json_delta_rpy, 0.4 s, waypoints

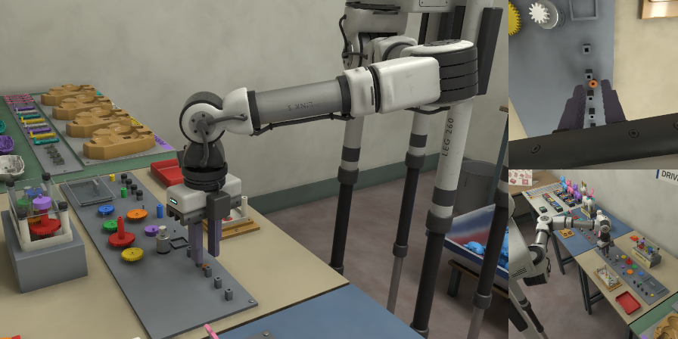R 732 173 34, 0 0 -100, -99 -17 0, 22. Base. Camera 1036 792 457, -50 -78 -38, -85 53 3

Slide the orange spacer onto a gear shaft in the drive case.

{"arm": {"position": {"x": 0.0, "y": -0.2, "z": -20.1}}}
